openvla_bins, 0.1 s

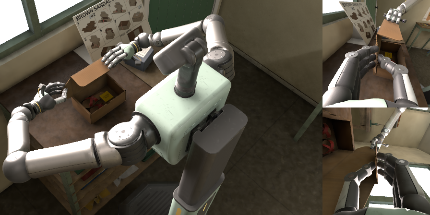R -248 -202 1714, -71 55 -45, 21 -45 -87, 1, tips 0 -10 145, 23 10 148, 0 9 148, -23 9 147. L -436 -78 1640, 52 -48 70, 82 50 -27, 0, tips 0 9 144, 23 -4 145, 0 -7 146, -23 -6 146. Base. Camera 2348, 8 -58 -81

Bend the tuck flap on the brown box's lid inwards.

129 126 127 115 138 118 20 128 124 129 128 132 128 128 132 128 128 132 128 128 128 128 128 128 128 0 128 128 128 128 128 128 128 128 128 128 128 128 128 128 128
